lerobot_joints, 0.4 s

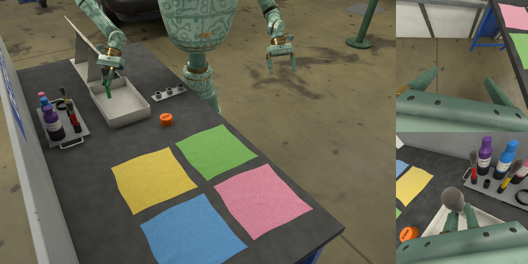R joints 15 93 -70 125 10 -65 141, 310 -506 172, 60 -38 -70, -55 -84 -1, 17. L joints -17 38 -4 126 37 -73 48, 381 328 158, 64 0 -77, 0 -100 0, 110. Torso joints 482. Base. Camera 1547 -421 885, -73 20 -65, 26 96 0
{"right_j1.pos": 15.2, "right_j2.pos": 93.2, "right_j3.pos": -69.8, "right_j4.pos": 125.2, "right_j5.pos": 9.8, "right_j6.pos": -64.8, "right_j7.pos": 141.1, "right_grip.pos": 16, "left_j1.pos": -17.4, "left_j2.pos": 37.9, "left_j3.pos": -3.9, "left_j4.pos": 126.4, "left_j5.pos": 37.0, "left_j6.pos": -73.0, "left_j7.pos": 47.9, "left_grip.pos": 100, "t1.pos": 482.3, "forward.pos": 0.0, "left.pos": 0.0, "turn_left.pos": 0.0}

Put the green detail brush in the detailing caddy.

{"right_j1.pos": 18.2, "right_j2.pos": 89.9, "right_j3.pos": -66.3, "right_j4.pos": 118.8, "right_j5.pos": 25.1, "right_j6.pos": -71.8, "right_j7.pos": 143.3, "right_grip.pos": 12, "left_j1.pos": -17.4, "left_j2.pos": 37.9, "left_j3.pos": -3.9, "left_j4.pos": 126.4, "left_j5.pos": 37.0, "left_j6.pos": -73.0, "left_j7.pos": 47.9, "left_grip.pos": 100, "t1.pos": 482.3, "forward.pos": 0.0, "left.pos": 0.0, "turn_left.pos": 0.0}
